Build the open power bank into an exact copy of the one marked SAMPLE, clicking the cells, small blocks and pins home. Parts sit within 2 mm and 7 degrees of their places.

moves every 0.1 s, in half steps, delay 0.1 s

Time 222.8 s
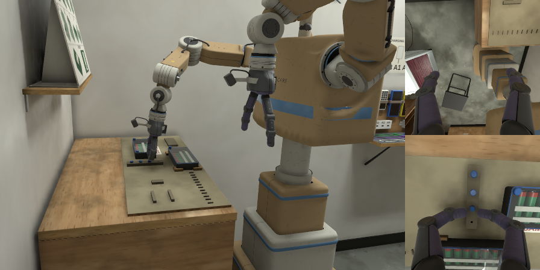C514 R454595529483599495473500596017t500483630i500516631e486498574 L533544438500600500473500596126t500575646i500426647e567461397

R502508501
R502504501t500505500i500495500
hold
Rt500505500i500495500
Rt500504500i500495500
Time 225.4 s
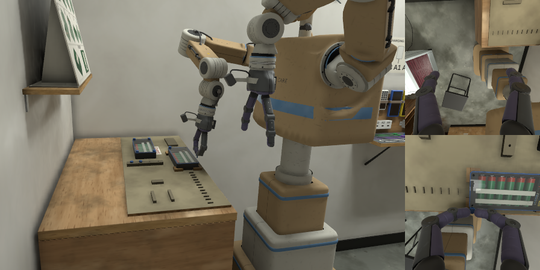C514 R497587522483598495473500596006t500488631i500511631e489492566 L533544438500600500473500596126t500575646i500426647e567461397

hold
hold
hold
R501504502
R501510502
R501510502
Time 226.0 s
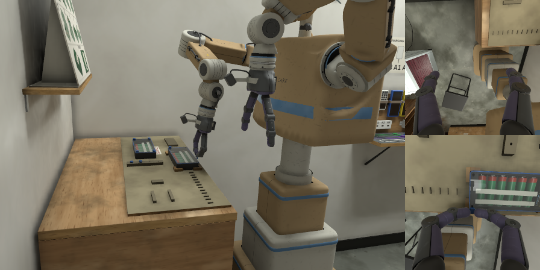C514 R497589522483598495473500596006t500488631i500511631e489493566 L533544438500600500473500596126t500575646i500426647e567461397

R501508502
R501508502
R501508502
hold
hold
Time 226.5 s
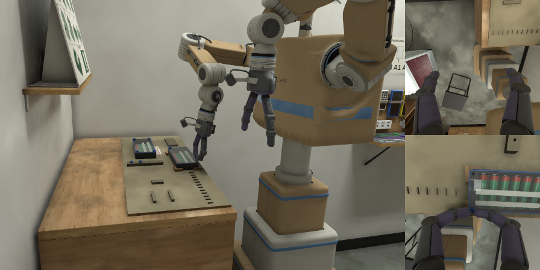C514 R497592522483598495473500596006t500488630i500511631e488495566 L533544438500600500473500596126t500575646i500426647e567461397

R502506501t500510493i500485490
R502512501t500515489i500478484
R501518502t500516489i500475483
R501522502
hold
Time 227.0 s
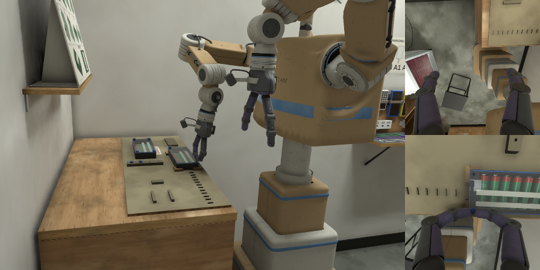C514 R497592522483598495473500596007t500489629i500512629e488496566 L533544438500600500473500596126t500575646i500426647e567461397

hold
hold
hold
R506508508
Rt500511494i500482488
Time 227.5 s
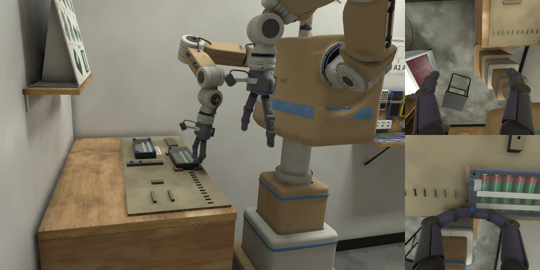C514 R496594522483598496473500596003t500489628i500509628e488497565 L533544438500600500473500596126t500575646i500426647e567461397

hold
Rt500507496i500487492
Rt500498500i500500499
Rt500491503i500510503
Rt500490503i500512503
